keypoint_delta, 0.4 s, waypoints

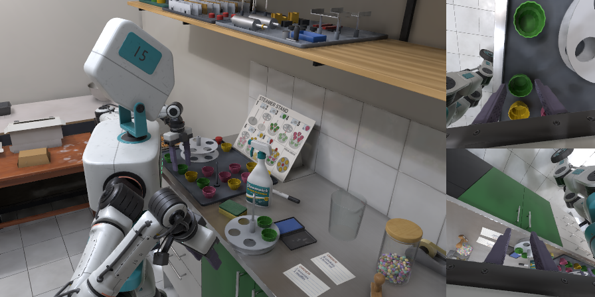R -26 666 751, 29 86 41, -81 -1 59, 44. L -171 835 1551, 9 99 -10, 68 1 73, 65. Base. Camera 878, 1 43 90, 100 -2 0

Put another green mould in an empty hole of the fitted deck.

R500500501500500498500500498 L500505499486500486515501517
